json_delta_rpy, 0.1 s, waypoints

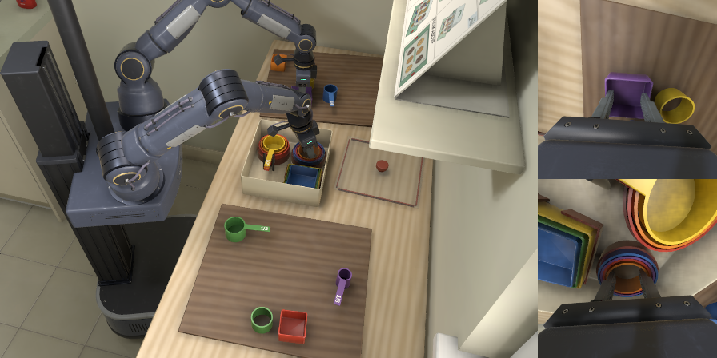R 582 -39 36, 24 5 -97, -20 98 0, 42. L 597 234 46, 0 0 -100, 15 99 0, 48. Base. Camera 350 -1082 1143, 6 65 -76, 100 -10 0

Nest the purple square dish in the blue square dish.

{"right": {"position": {"x": 0.3, "y": 0.1, "z": -0.2}, "rotation": {"roll": -0.5, "pitch": 0.0, "yaw": 0.0}, "grip": 0.29}, "left": {"position": {"x": 0.1, "y": 0.5, "z": 6.0}, "rotation": {"roll": 0.1, "pitch": 0.1, "yaw": 0.5}, "grip": 0.47}, "base": {"forward": 0.1, "left": -0.4, "turn_left": 0.0}}
